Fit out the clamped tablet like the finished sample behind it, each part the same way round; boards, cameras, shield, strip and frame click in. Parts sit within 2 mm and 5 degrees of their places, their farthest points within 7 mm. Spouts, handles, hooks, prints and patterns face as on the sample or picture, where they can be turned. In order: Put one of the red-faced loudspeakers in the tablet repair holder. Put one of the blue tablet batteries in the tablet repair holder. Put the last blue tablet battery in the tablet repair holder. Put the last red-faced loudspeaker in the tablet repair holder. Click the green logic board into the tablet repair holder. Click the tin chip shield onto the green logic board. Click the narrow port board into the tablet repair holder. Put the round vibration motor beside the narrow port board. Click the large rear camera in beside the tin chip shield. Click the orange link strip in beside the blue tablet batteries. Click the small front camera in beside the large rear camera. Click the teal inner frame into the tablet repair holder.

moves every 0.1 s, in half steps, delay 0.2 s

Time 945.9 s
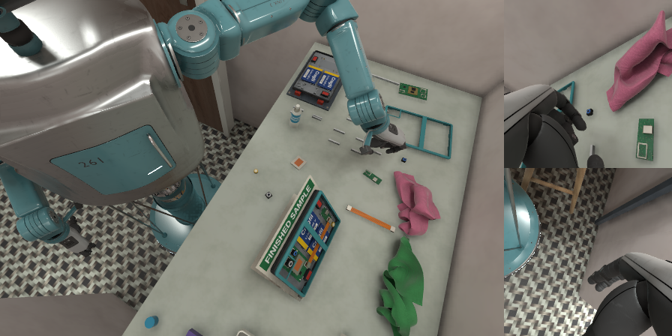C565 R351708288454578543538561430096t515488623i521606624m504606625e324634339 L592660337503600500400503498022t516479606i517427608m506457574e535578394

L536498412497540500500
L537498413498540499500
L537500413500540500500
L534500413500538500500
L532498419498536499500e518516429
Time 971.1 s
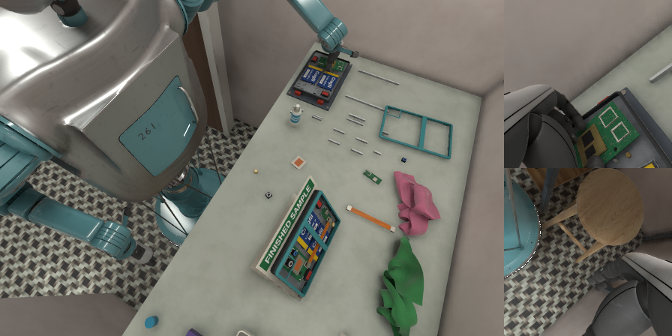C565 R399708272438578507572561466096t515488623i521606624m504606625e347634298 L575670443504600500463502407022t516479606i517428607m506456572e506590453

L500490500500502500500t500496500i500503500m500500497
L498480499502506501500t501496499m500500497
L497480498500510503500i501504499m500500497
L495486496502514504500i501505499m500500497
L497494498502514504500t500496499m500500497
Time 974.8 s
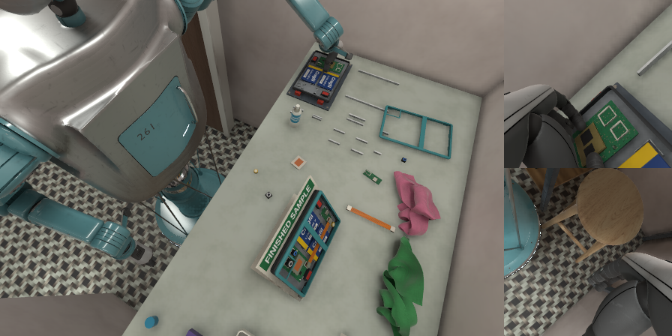C565 R399708272438578507572561466096t515488623i521606624m504606625e347634298 L573671442501600499451500413020t517477605i517429606m506455563e505589454

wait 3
L497516500
L500502500t501493499i501507499
L500500500t500498499i500502499
L500500500t500500499i500499499
Lt500502499i500498499
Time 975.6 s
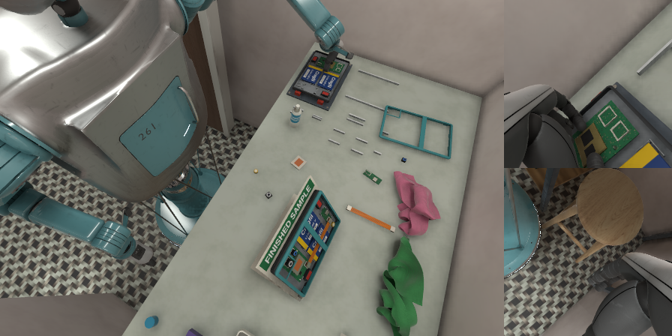C565 R399708272438578507572561466096t515488623i521606624m504606625e347634298 L573671442500600499451499413020t517477606i517429607m506455563e505589454

Lt500503500i500498500
Lt499504500i499497500m500500501
Li499497501m500501505
Lt499502500m500500506
Li500498501m500500506
Lt500501501m500500505
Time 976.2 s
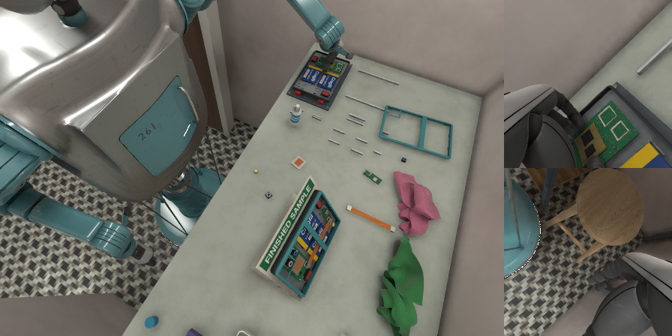C565 R399708272438578507572561466096t515488623i521606624m504606625e347633298 L573671442500600499451499413025t516481606i516425606m506456566e505589454

Lm500501504
Li499499501
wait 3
Li499498501
L500498500
L500480500
L501460496500502500500t500499500i500501501m500500502
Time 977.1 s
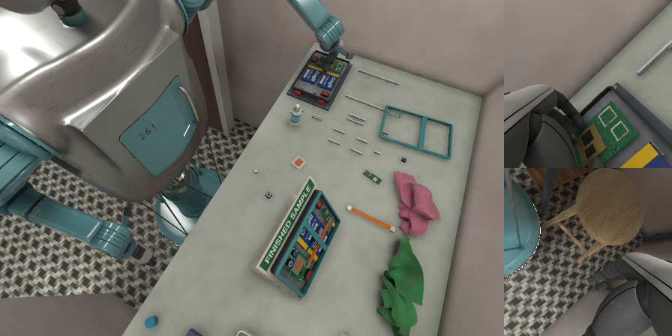C565 R399708272438578507572561466096t515488623i521606624m504606625e347634298 L573670442500600499451499413026t516482607i516425607m506456573e505589454

L501450468500514500500t500497499i500504499m500500501
L501456438500526500500t500499500i500500499m500500501
L502472420500534500500i500501499
L503490412500536500500
L502500410500538500500i500501500
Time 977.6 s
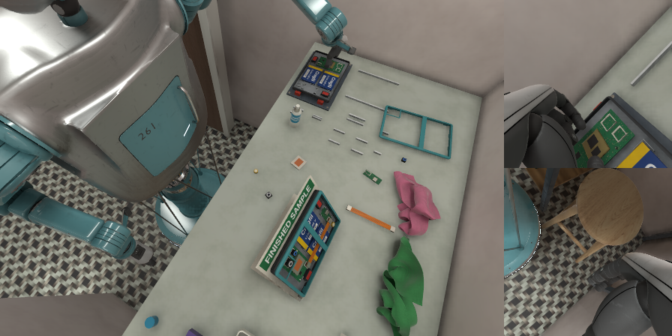C565 R399708272438578507572561466096t515488623i521606624m504606625e347634298 L573662438500600500445499417024t516480606i516425608m506457574e504586456

L502500410500538500500
L501500411500538500500
L501500411500538500500e522514477
L502500410500538500500e523512475
L502500410498538499500
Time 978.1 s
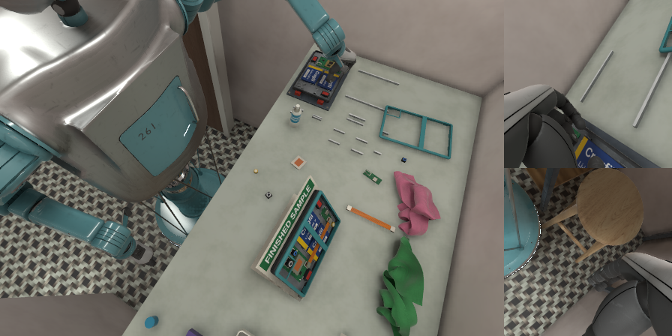C565 R399708272438578507572561466096t515488623i521606624m504606625e347634298 L574660412500600500418500443024t516481607i516425607m506457574e508590451

L500502413498538499500
L496502415500538500500
L488502419500538500500
L480502423498538499500
L468504432498538499500
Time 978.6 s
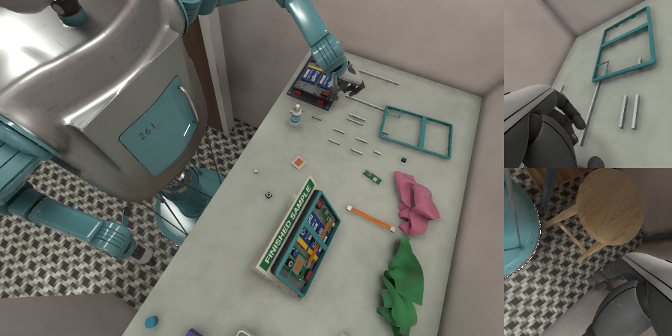C565 R399708272438578507572561466096t515488623i521606624m504606625e347633298 L574660389500600500403500474024t516481607i516425607m506457574e514594444

L458504436500538500500
L450506440500538500500e505502494
L446506442500538500500
L446506442500538500500
L446506442500538500500
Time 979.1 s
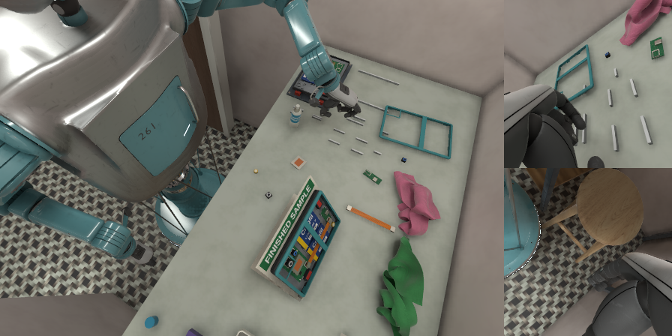C565 R399708272438578507572561466096t515488623i521606624m504606625e347634298 L565661370501600500400501510024t516481607i516425607m506457574e516597441

L446506445498538499500
L445506444497538500500
L445506444499538502500
L447506443500538500500e513508475
L452506447500534500500
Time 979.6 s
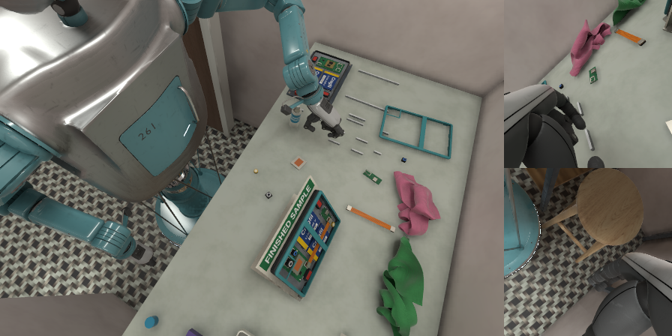C565 R399708272438578507572561466096t515488623i521606624m504606625e347634298 L551662355502600499410502544024t516481607i516425607m506457574e518599438

L459504455500530500500
L467504468500522500500
L475502477499516502500
L487502488
L498500496500502500500
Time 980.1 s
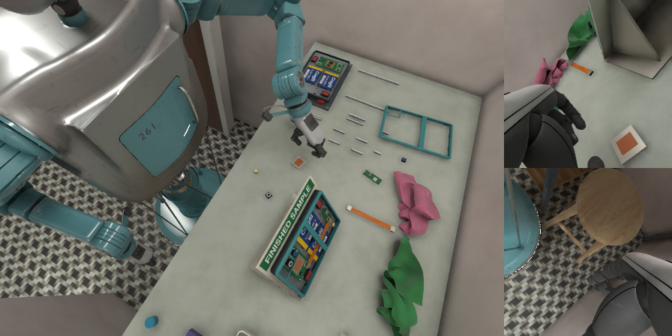C565 R399708272438578507572561466096t515488623i521606624m504606625e347634298 L539664342502600499426502568024t516481607i516425607m506457574e520602432

hold
hold
L498516496
L494534491
L493546490
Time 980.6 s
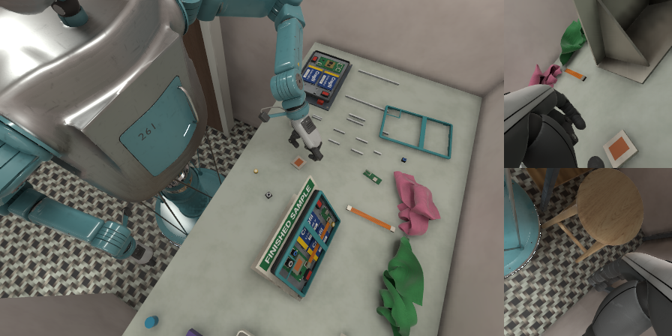C565 R399708272438578507572561466096t515488623i521606624m504606625e347634298 L537664341501600499429501570024t516481607i516425607m506457574e521603431

L494548491
L495542494
L498534496
L498518499
L500506500
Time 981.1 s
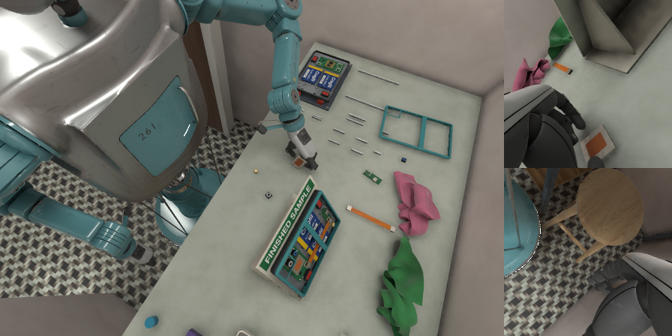C565 R399708272438578507572561466096t515488623i521606624m504606625e347634298 L536675338501600499429501570024t516481607i516425607m506457574e520609428

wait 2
Lt500498500i500503501
Lt501496500i501505501
Li501505500
Li501505500
Li500505500
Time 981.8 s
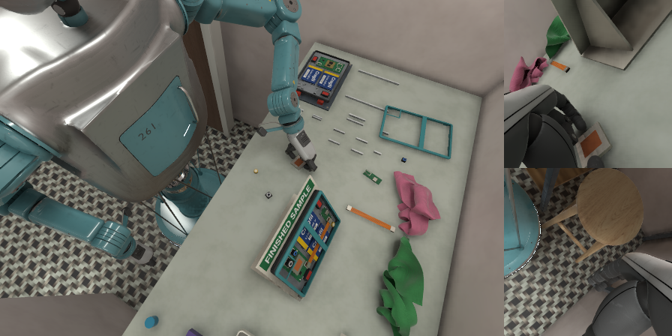C565 R399708272438578507572561466096t515488623i521606624m504606625e347634298 L536677338501600499429501570022t516479607i517428608m506457574e520610427

Lt500501500i500501500
Lt500499499i500502499m500500499
Lt500496498i501504497m500500497
Lt500494498i501505497
Lt500495498m500500497
L500496500t500494498i501507498m500500497
L500480500m500500497
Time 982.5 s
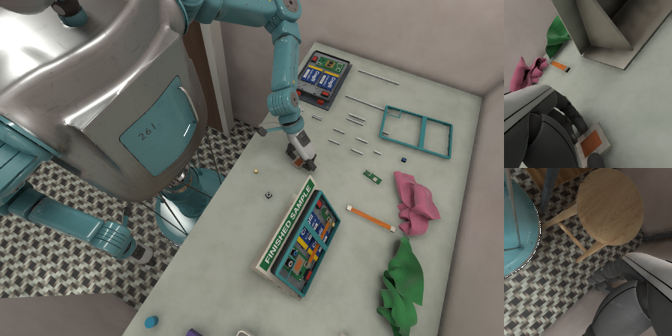C565 R399708272438578507572561466096t515488623i521606624m504606625e347634298 L536677338501600499429501570018t517477607i517431608m506456572e520610427

L502458501m500500497e508474509
L510434510
L522422524500498500500m500500497
L543440547500496500500
L561468565500494500500m500500497
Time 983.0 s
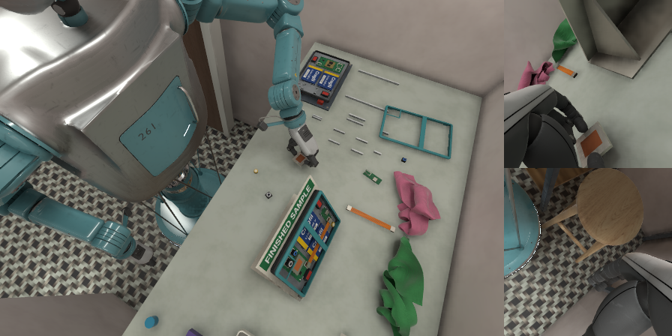C565 R399708272438578507572561466096t515488623i521606624m504606625e347634298 L537669339501600499429502570018t517477607i517431608m506456567e521605429

L571488575500492500500
L574496578500492500500
L574498578500492500500m500499499
L574500578500492500500
L573500579500492500500
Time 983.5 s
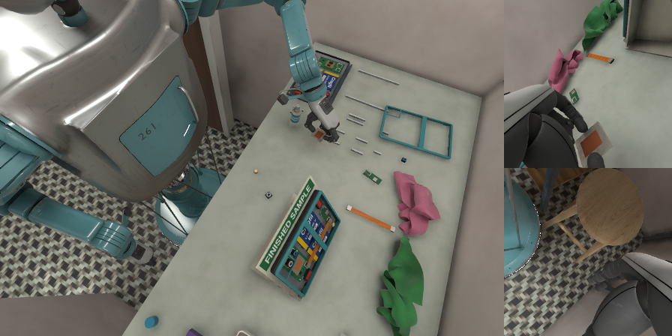C565 R399708272438578507572561466096t515488623i521606624m504606625e347634298 L552660356501600499425502566018t517477607i517431608m506456564e516595442

L570500580500492500500
L560502587500492500500
L548504593501492498500
L528506600501492498500
L512508604500492500500
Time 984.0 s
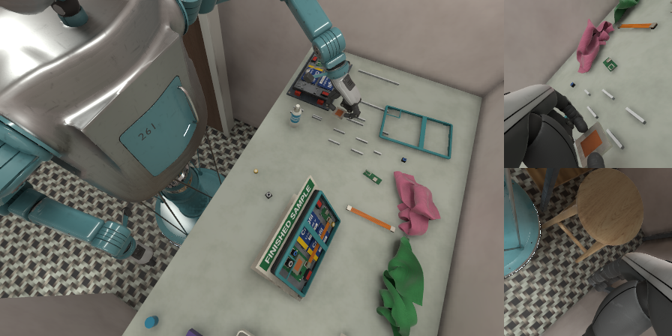C565 R399708272438578507572561466096t515488623i521606624m504606625e347634298 L569660375501600499421502561019t517477607i517431608m506455563e510590449

L503508607500492500500
L500508607500494500500
L499510609500494500500
L500510607500494500500
L499508606500494500500
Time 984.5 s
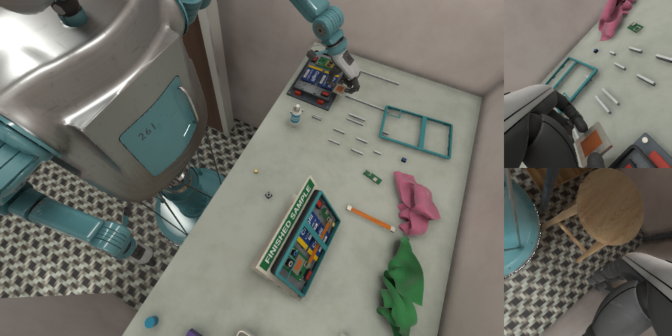C565 R399708272438578507572561466096t515488623i521606624m504606625e347634298 L574662402502600499417502555019t517477607i517431608m506455563e501584458

L498508603500494500500
L498508596502494501500
L501506583502494501500
L500504560500496500500
L501504543
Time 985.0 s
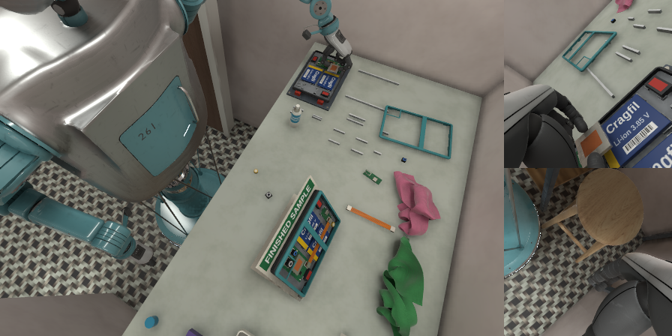C565 R399708272438578507572561466096t515488623i521606624m504606625e347634298 L574664433501600499413502550019t517477607i517431608m506455563e494579462

L499502524
hold
hold
hold
hold
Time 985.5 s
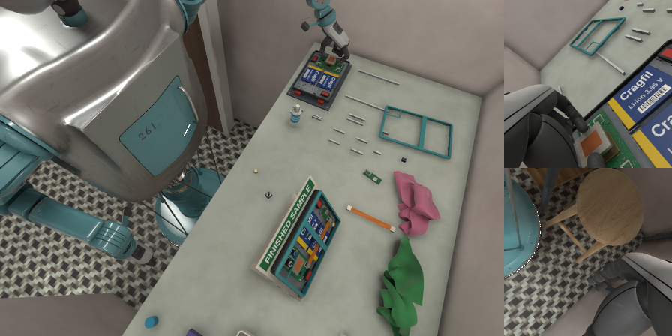C565 R399708272438578507572561466096t515488623i521606624m504606625e347634298 L574665443502600499412502548019t517477607i517431608m506455563e493579463

hold
L498502499
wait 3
L501506498
L502512501
L502514501
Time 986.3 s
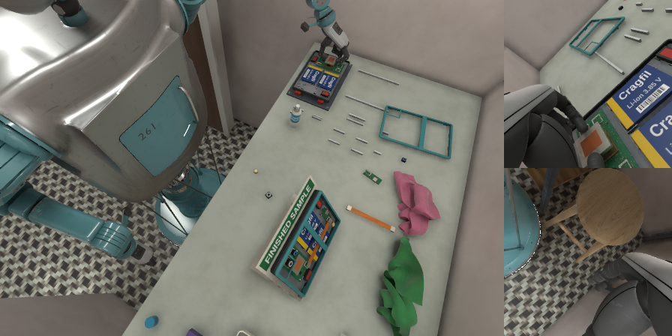C565 R399708272438578507572561466096t515488623i521606624m504606625e347634298 L574665443501600499412502548019t517477607i517431608m506455563e493579463

L502512501
L500512500
L498512499
L500508500
L500506500
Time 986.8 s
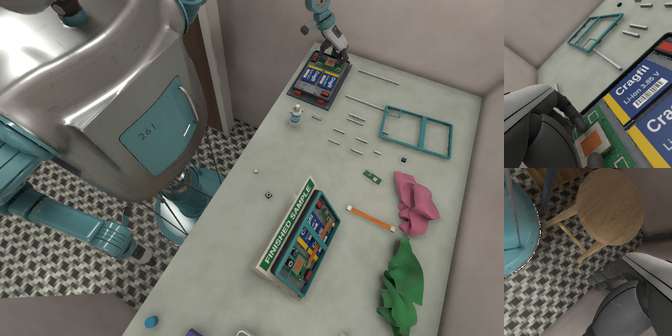C565 R399708272438578507572561466096t515488623i521606624m504606625e347634298 L574668443501600499412502548019t517477607i517431608m506455563e495580462

hold
hold
L500508500t499490497i502512495
L498512499502502501500t500484495i503517492m500500501
L497516500502502504500t500483494i503518491
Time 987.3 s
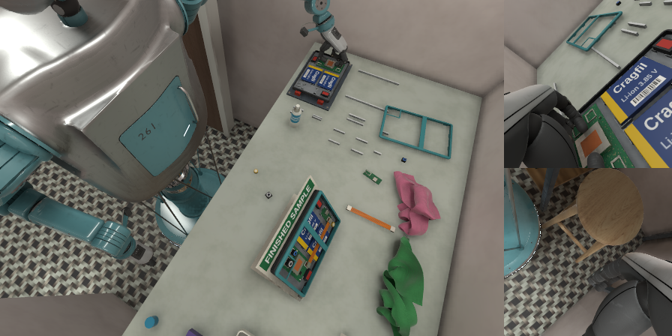C565 R399708272438578507572561466096t515488623i521606624m504606625e347634298 L574669443502600499412502548019t517477607i517431608m506455563e495581462

L497522500m500499500
L496526499
L494528501502500504500t502483494m500500499
L494528501
hold
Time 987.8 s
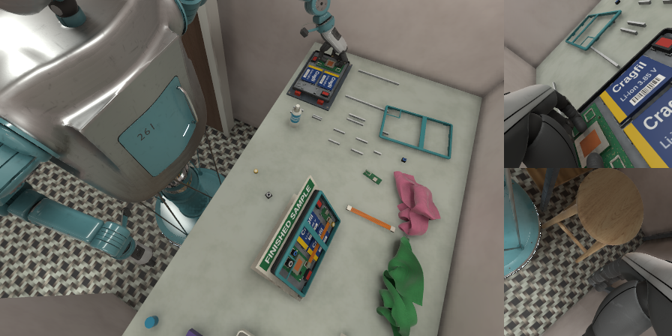C565 R399708272438578507572561466096t515488623i521606624m504606625e347634298 L574670443501600500412501548019t516477606i517430607m506455563e496581461

L496526499
hold
hold
L498514499
L500502500t501487496i502514495
L500500500t500495499i501505499
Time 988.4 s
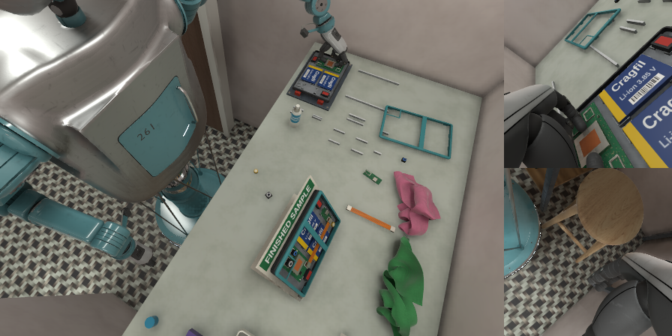C565 R399708272438578507572561466096t515488623i521606624m504606625e347634298 L574670443501600501412500548019t517477606i517430607m506455563e496581461

Lt500501499i500499500
Lt500502499
Lt500503500i500498500
Lt500502500i500497500
hold
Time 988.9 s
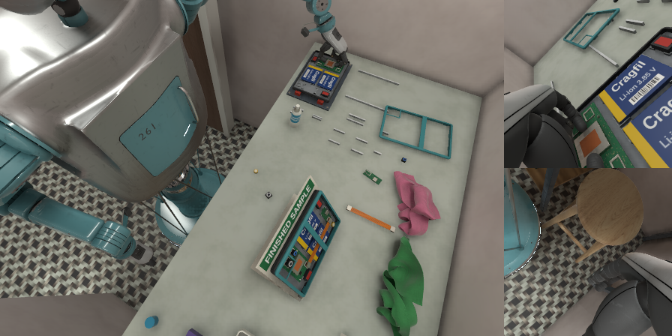C565 R399708272438578507572561466096t515488623i521606624m504606625e347634298 L574670443499600501413499549020t517478606i517430607m506455563e496581461

Li499498500m500501504
Lt499501500i499498500m500502507
L501498498m500502508
L501496498t500501501m500500506
Lm500499504
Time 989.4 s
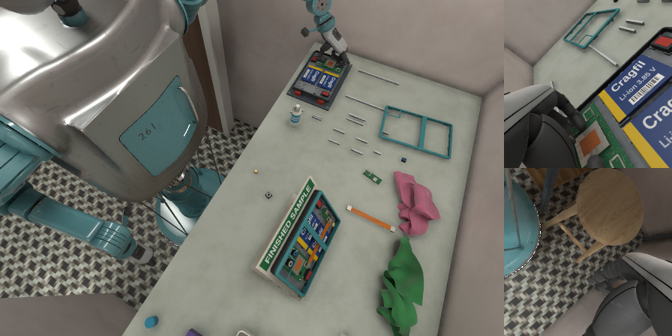C565 R399708272438578507572561466096t515488623i521606624m504606625e347634298 L574670443499600501413499549023t516480606i517426607m506457568e496581461

hold
Lm500500502
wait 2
L500498500
L500494500
L500476500
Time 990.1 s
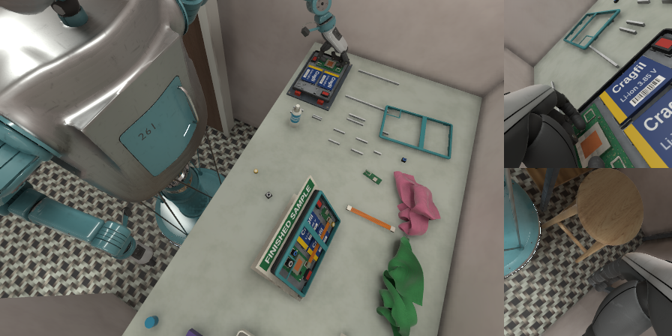C565 R399708272438578507572561466096t515488623i521606624m504606625e347634298 L574670443499600501413499549024t516481607i516426607m506457574e496581461

L502458491t500498500i500502501
L507454460498504499500t501492500i501508501
L513462425498506499500t501489500i501511501
L517480400500506500500i501505500
L518496392500506500500i500503500
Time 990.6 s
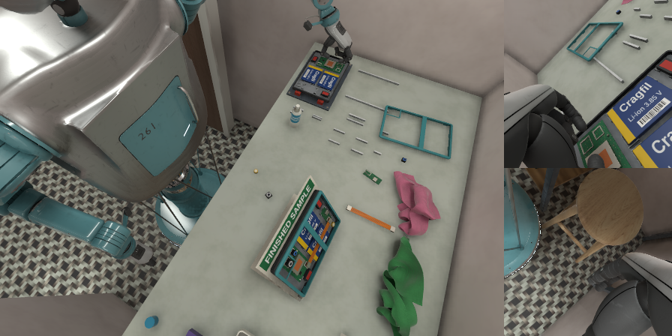C565 R399708272438578507572561466096t515488623i521606624m504606625e347634298 L574662439500600500413500550021t517479607i517428608m506457574e494579462

L521504388498506499500t500502499i501503498m500500499
L521504388498506499500t499505500i500503500m500499500
L519504390498506499500t500499500
L519504390498506499500m500500501
L519504390500506497500
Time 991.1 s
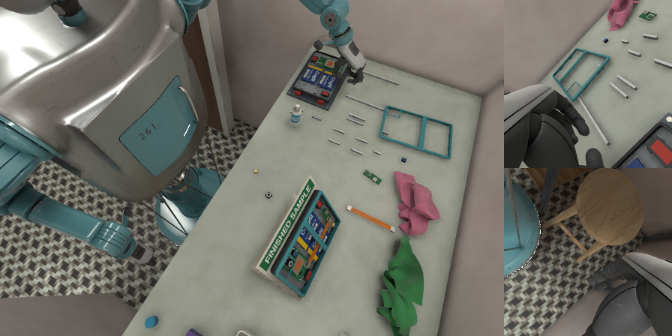C565 R399708272438578507572561466096t515488623i521606624m504606625e347634298 L580660408500600500416500555011t517473606i518437608m506456574e502584457

L519502390500506497500t501496498i501505498m500500499
L519504390498506499500t500499500i500501500m499500500e549528441
L519504390498508499500m500500501e548524436
L519504390498508499500i500498501m500500501
L519504390498506499500
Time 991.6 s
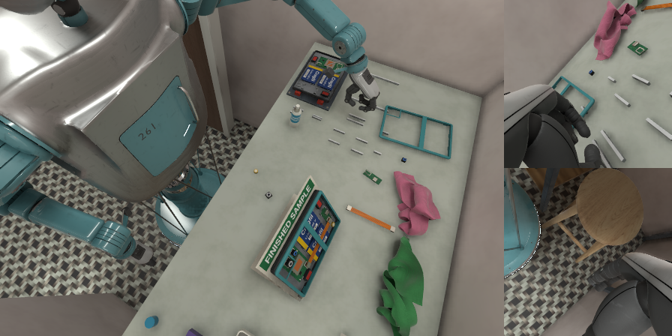C565 R399708272438578507572561466096t515488623i521606624m504606625e347634298 L585661379501600499420502560005t518468606i518439608m506456574e514593444

L519502390500506497500i500499500
L519502390500506497500
L519504390498506499500
L518504392498506499500
L517504400500506497500
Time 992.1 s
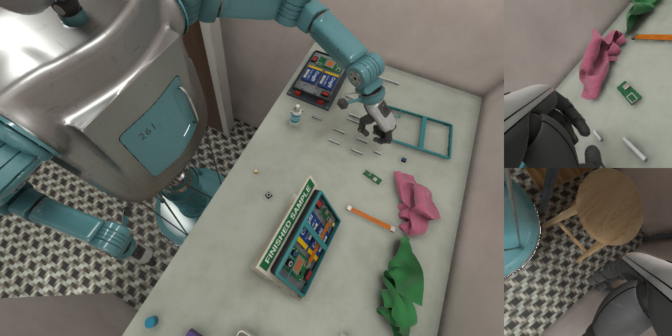C565 R399708272438578507572561466096t515488623i521606624m504606625e347634298 L591662349502600498424503564007t517469607i518437608m506456575e525600423

L514502414500506497500
L512502434
L509502454498502499500
L505500476
hold
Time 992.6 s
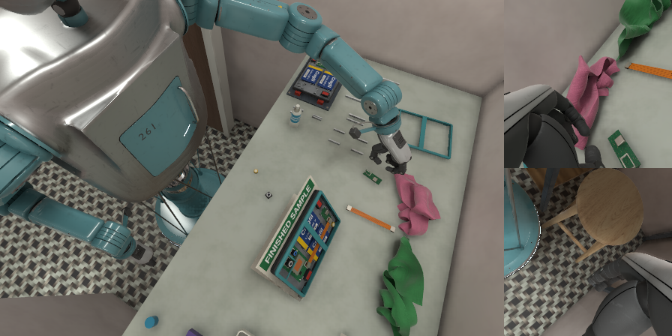C565 R399708272438578507572561466096t515488623i521606624m504606625e347634298 L595663327503600497427504568007t517469607i518437608m506456575e530603400

hold
hold
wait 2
L498516496e499500494
L495534494
L494544491
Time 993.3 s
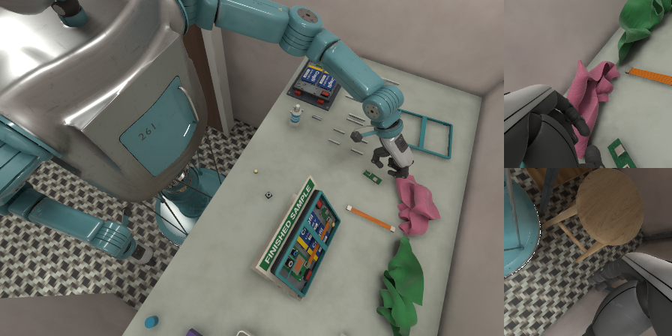C565 R399708272438578507572561466096t515488623i521606624m504606625e347634298 L595663325503600497427504568007t517469607i518437608m506456575e530604397

L494548491
L496542495
L497534498
L500520500
hold
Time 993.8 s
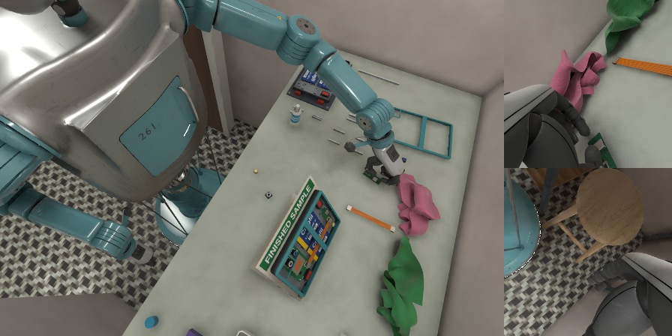C565 R399708272438578507572561466096t515488623i521606624m504606625e347634298 L594674323503600497427504568007t517469607i518437608m506456575e528608392

hold
L500500500t500497500i500503500
Lt500495500i500505500
Li500505500
Li500505500
Lt501500500
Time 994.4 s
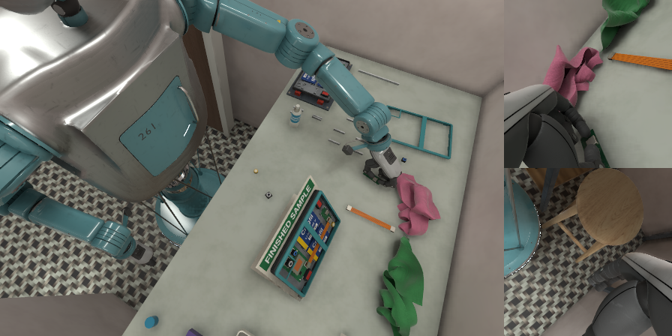C565 R399708272438578507572561466096t515488623i521606624m504606625e347634298 L594676323503600497427504568003t517466606i518439608m506457575e528609391

Lt501501499i501502498m500500499
Lt501499498i501504497m500500497
Li501503498
Lt500496498i501504499m500500497
Lm500500497
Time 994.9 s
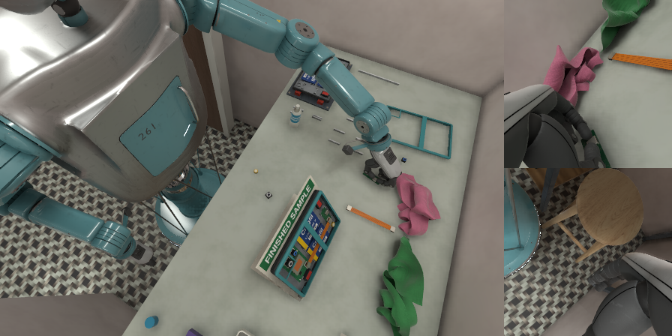C565 R399708272438578507572561466096t515488623i521606624m504606625e347634298 L594676323503600497427504568001t518466606i519443608m506457573e528609391

L500496500t500495498m500500497
L500478500i500504498m500500497
L500456503m500500497
L501432516
L505420536500498500500m500500497
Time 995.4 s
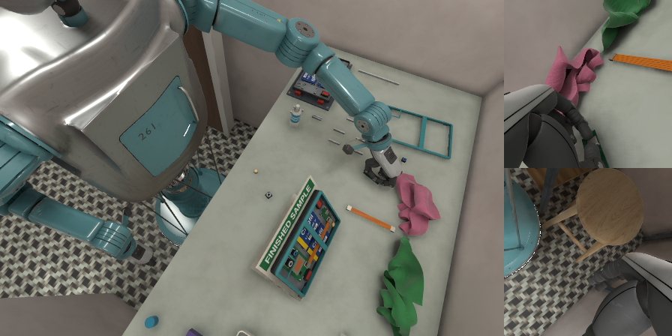C565 R399708272438578507572561466096t515488623i521606624m504606625e347634298 L594674323503600497427504568001t518466606i519443608m506456569e528608392

L507440568500494500500e505466574
L508470593500492500500m500500497e497476585
L509492609499492502500e490484587
L509500612499492502500e484490582
L511500610502492501500m500499499
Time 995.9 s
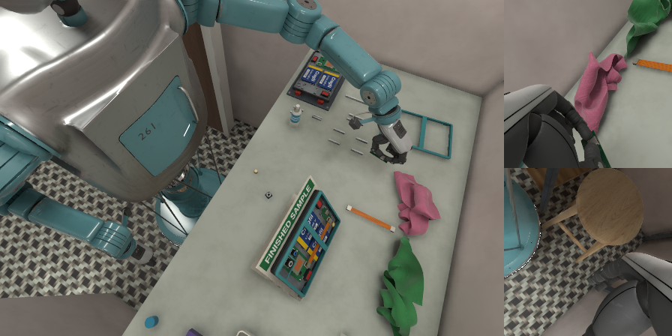C565 R399708272438578507572561466096t515488623i521606624m504606625e347633298 L595659336504600497424505565001t518466606i518443608m506456565e529601408

L509500609502492501500
L511500610500492500500
L511500610500492500500
L511500610500492500500
L511500610500492500500
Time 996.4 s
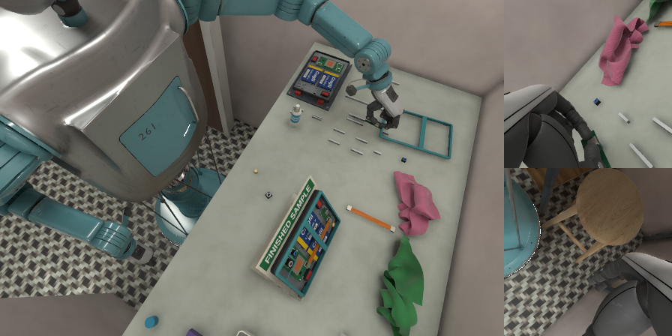C565 R399708272438578507572561466096t515488623i521606624m504606625e347634298 L598659366504600497420505560001t518466606i518443608m506455563e524598428

L509502612502492501500
L511500610500492500500
L511500610500492500500
L510500607500492500500
L507500598500492500500
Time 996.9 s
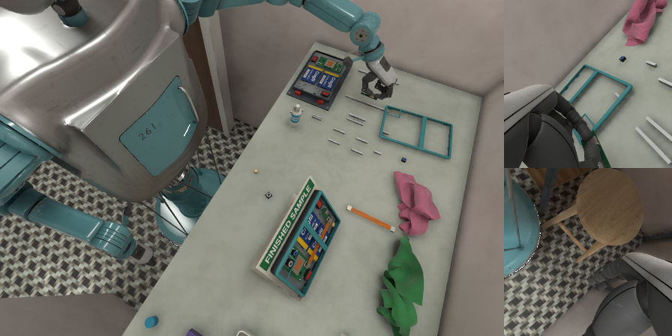C565 R399708272438578507572561466096t515488623i521606624m504606625e347634298 L600659395504600497416505553001t518466606i518443608m506455563e516595441

L508500586502494501500
L506500566502496501500
L504502545500496500500
L502500524
hold
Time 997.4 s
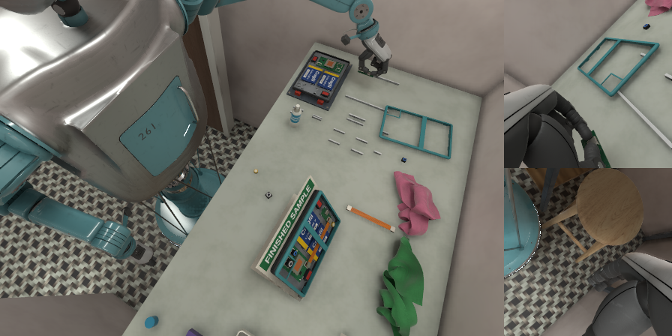C565 R399708272438578507572561466096t515488623i521606624m504606625e347634298 L602659418504600498413504549001t518466606i518443608m506455563e512594446

hold
hold
B497498500
B490492500
B480482500
B470473499
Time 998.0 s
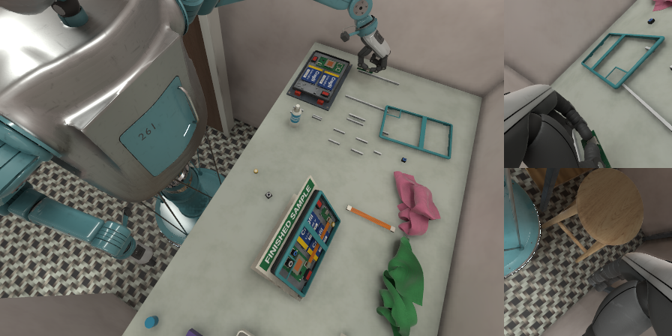C565 R399708272437578507572561466096t515488623i521606624m504606625e347634298 L602659422504600498412504547001t518466606i518443608m506455563e512594446

B463467499
B458463500
B456461500
B458462499
B462466499
